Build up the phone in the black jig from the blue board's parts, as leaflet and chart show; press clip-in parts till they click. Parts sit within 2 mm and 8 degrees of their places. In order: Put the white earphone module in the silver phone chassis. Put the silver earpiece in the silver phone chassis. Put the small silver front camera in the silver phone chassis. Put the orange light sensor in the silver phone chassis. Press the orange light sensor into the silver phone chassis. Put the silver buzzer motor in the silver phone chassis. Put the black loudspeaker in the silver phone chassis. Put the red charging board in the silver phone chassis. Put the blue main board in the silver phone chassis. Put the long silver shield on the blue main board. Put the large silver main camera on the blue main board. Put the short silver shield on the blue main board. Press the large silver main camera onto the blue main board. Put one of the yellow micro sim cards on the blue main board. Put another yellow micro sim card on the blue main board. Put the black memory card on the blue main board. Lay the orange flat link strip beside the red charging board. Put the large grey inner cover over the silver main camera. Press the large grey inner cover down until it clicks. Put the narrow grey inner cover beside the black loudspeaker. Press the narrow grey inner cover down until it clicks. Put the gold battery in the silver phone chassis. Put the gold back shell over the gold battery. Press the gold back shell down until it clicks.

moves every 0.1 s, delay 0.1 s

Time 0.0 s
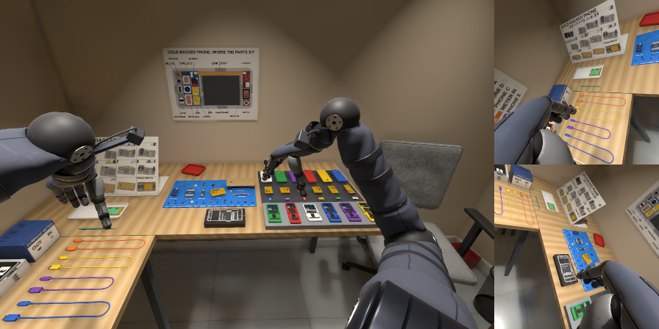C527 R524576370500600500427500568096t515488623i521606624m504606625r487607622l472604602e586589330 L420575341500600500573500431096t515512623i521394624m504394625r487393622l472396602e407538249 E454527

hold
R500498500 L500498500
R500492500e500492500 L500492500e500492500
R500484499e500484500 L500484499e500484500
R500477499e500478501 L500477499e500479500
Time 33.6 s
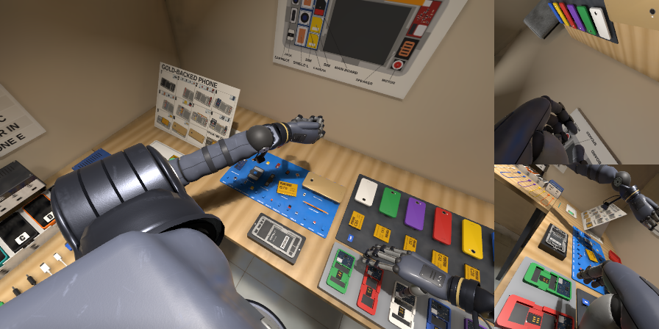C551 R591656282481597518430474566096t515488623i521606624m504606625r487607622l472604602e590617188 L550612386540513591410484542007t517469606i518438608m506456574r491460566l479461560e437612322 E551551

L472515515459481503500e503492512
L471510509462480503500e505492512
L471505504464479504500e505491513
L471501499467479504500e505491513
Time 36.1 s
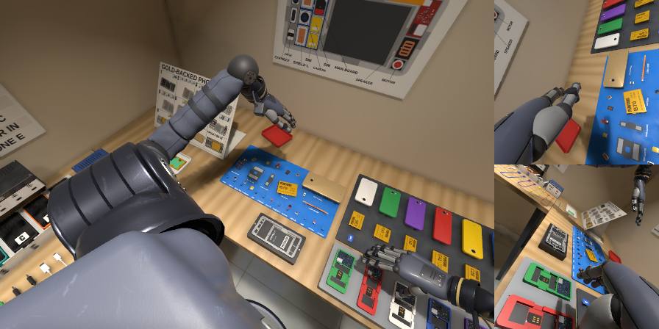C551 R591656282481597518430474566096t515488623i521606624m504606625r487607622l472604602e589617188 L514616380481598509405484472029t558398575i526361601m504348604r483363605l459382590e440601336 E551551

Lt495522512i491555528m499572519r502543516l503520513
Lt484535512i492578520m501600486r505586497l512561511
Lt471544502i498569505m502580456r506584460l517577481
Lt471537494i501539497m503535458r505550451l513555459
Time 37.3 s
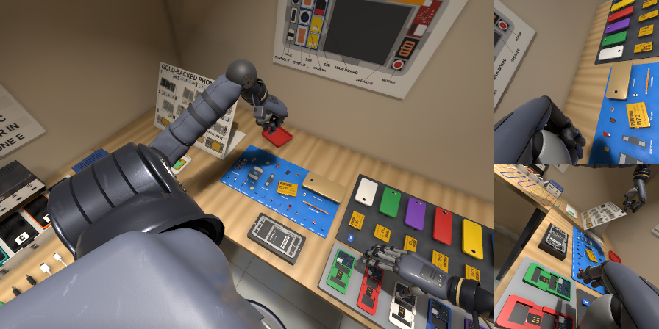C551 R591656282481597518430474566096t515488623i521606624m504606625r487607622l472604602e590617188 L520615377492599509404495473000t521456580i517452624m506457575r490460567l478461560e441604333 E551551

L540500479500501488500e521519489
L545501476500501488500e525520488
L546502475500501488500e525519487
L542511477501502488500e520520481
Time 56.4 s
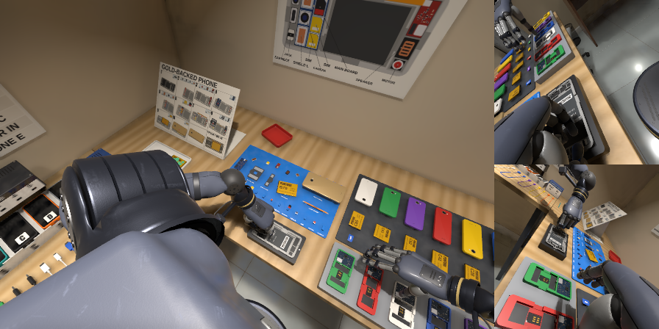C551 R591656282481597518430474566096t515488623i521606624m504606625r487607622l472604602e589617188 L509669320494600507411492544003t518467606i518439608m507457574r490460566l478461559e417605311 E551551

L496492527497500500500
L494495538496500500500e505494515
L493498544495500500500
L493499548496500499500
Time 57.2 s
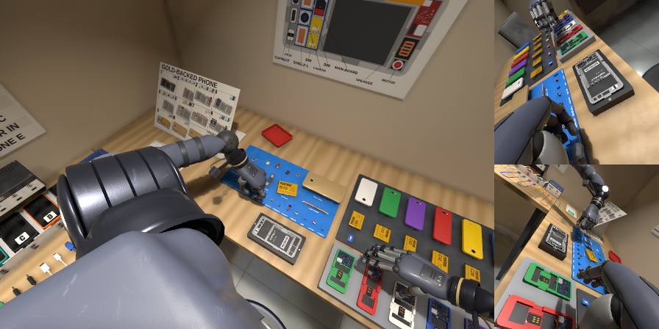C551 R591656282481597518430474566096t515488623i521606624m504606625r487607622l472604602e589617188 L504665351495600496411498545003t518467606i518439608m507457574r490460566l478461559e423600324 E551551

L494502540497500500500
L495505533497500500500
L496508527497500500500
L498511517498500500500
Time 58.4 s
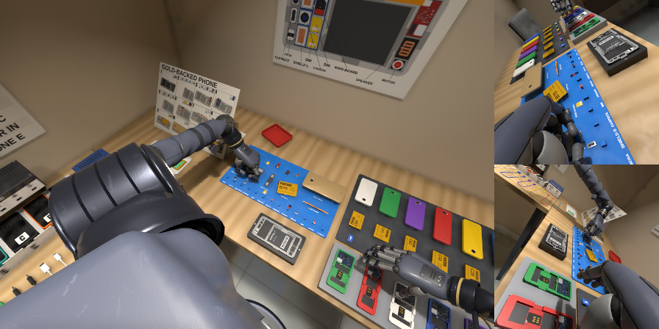C551 R591656282481597518430474566096t515488623i521606624m504606625r487607622l472604602e589617188 L500672373496599488410501545003t518467606i518439608m507457574r490460566l478461559e437603333 E551551

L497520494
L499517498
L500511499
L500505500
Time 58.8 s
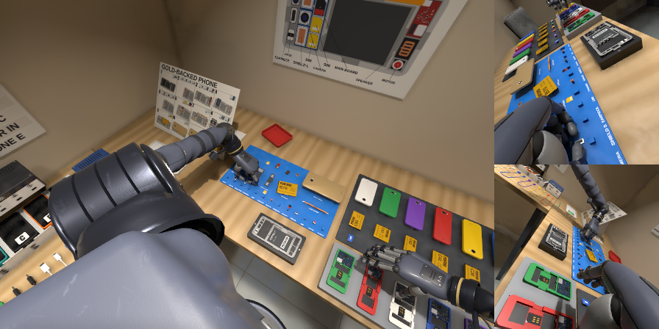C551 R591656282481597518430474566096t515488623i521606624m504606625r487607622l472604602e589617188 L499679371496599488411502545003t518467606i518439608m507457574r490460566l478461559e440606331 E551551

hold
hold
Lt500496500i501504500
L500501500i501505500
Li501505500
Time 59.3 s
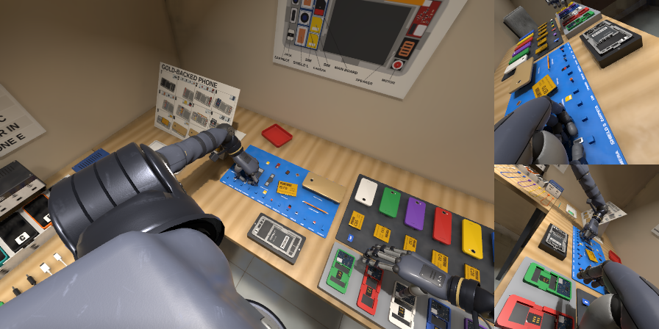C551 R591656282481597518430474566096t515488623i521606624m504606625r487607622l472604602e589617188 L499680372496599488411501545002t518466606i518440608m507457574r490460566l478461559e440606331 E551551

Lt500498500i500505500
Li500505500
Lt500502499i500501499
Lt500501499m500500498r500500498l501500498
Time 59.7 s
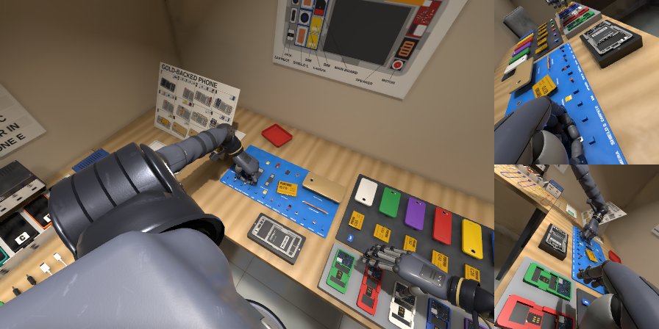C551 R591656282481597518430474566096t515488623i521606624m504606625r487607622l472604602e589617188 L499680372496599488411501545000t518463606i519445608m507457574r490460566l478461559e440606331 E551551

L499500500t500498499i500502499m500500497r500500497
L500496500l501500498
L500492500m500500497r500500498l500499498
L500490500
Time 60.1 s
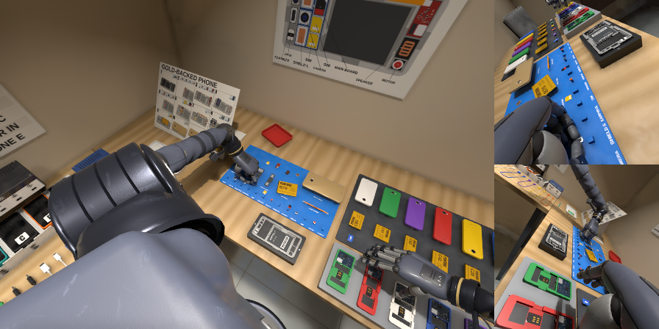C551 R591656282481597518430474566096t515488623i521606624m504606625r487607622l472604602e589617188 L499679371495599488411501545000t517464606i519446608m507457571r490460563l479461557e440606331 E551551

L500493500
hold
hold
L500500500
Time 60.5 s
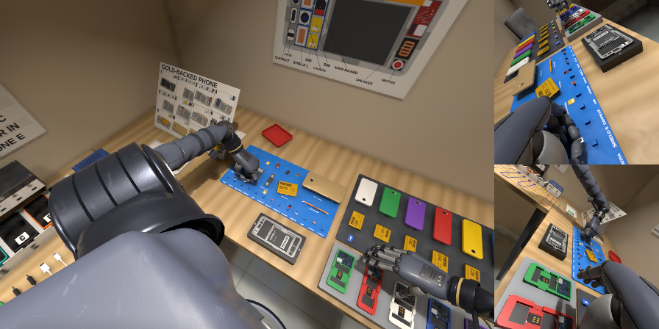C551 R591656282481597518430474566096t515488623i521606624m504606625r487607622l472604602e589617188 L499676371495599488411501545000t517464606i519446608m507457569r490460562l479460556e438605331 E551551

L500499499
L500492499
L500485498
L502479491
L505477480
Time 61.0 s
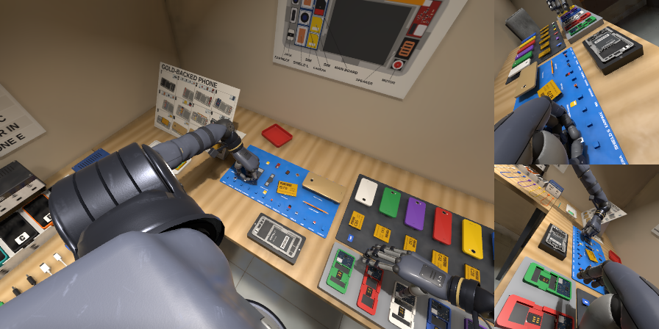C551 R591656282481597518430474566096t515488623i521606624m504606625r487607622l472604602e589617188 L499673371496599488411501545000t517464606i519446608m507457569r490460562l479460556e437604331 E551551

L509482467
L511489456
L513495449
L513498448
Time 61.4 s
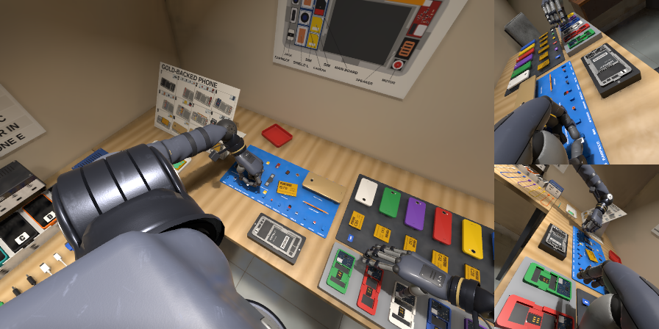C551 R591656282481597518430474566096t515488623i521606624m504606625r487607622l472604602e589617188 L503666358495599489411501545000t517464606i519446608m507457569r490460562l479460556e428602327 E551551

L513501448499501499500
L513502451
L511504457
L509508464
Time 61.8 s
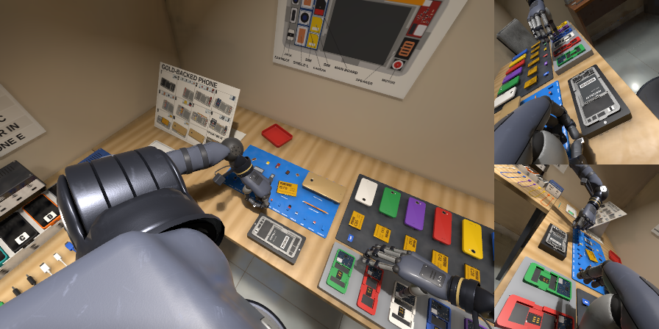C551 R591656282481597518430474566096t515488623i521606624m504606625r487607622l472604602e589617188 L509666336496599488411501546000t517464606i519446608m507457569r490460562l479460556e423603321 E551551

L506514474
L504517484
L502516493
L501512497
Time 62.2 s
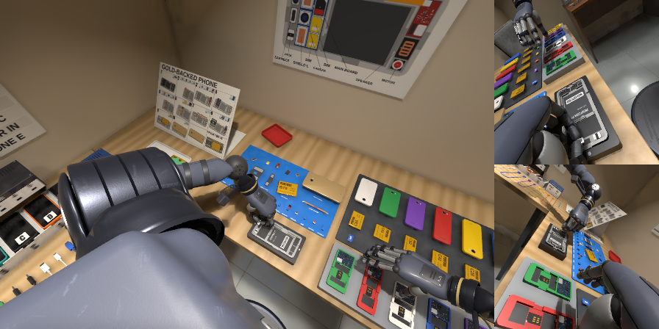C551 R591656282481597518430474566096t515488623i521606624m504606625r487607622l472604602e589617188 L512671325496599488411502546000t517464606i519446608m507457569r490460562l479460556e422607316 E551551

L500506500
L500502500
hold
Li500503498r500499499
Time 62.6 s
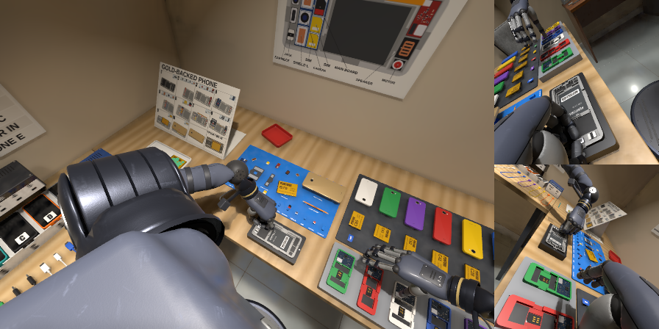C551 R591656282481597518430474566096t515488623i521606624m504606625r487607622l472604602e589617188 L512674324496599488411502546000t517464606i519446608m507457569r490460562l479460556e423608315 E551551

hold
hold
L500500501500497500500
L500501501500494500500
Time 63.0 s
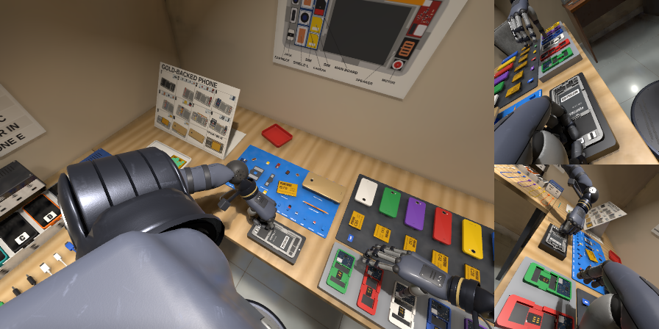C551 R591656282481597518430474566096t515488623i521606624m504606625r487607622l472604602e589617188 L512674324496599488411502546000t517464606i519446608m507457569r490459561l479460556e423608315 E551551

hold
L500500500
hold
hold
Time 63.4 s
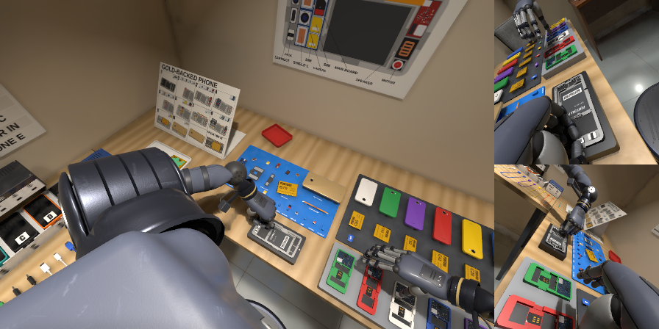C551 R591656282481597518430474566096t515488623i521606624m504606625r487607622l472604602e590617188 L512675324497599488409502541000t517464606i519446608m507457569r490459561l479460556e423608314 E551551

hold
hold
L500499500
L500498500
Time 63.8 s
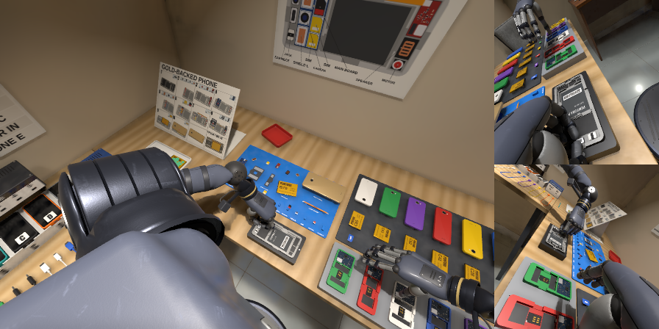C551 R591656282481597518430474566096t515488623i521606624m504606625r487607622l472604602e589617188 L512674324497599488409502541000t517464606i519446608m507457569r490459561l479460556e423608314 E551551

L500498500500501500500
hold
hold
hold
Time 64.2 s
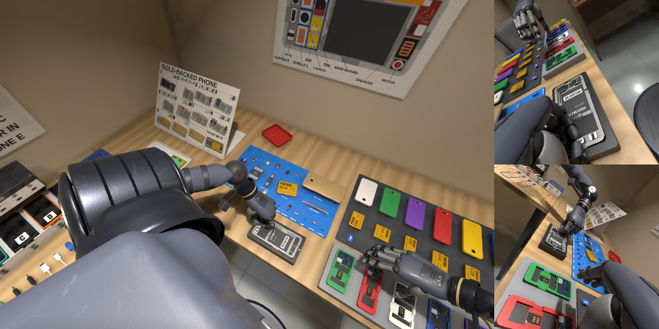C551 R591656282481597518430474566096t515488623i521606624m504606625r487607622l472604602e589617188 L512674324496599488409502542000t517464606i519446608m507457569r490459561l479460556e423608314 E551551

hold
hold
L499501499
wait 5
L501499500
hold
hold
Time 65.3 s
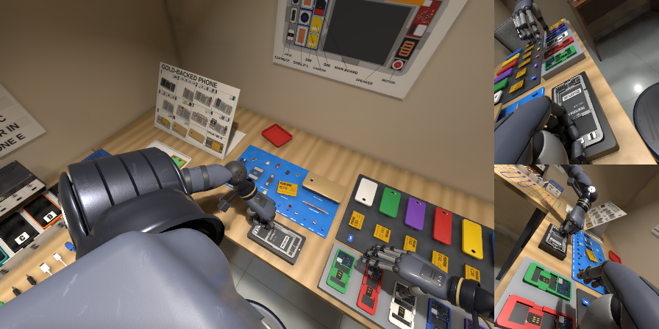C551 R591656282481597518430474566096t515488623i521606624m504606625r487607622l472604602e589617188 L512674324496599488409502542000t517464606i519446608m507457569r490459561l479460556e422608314 E551551

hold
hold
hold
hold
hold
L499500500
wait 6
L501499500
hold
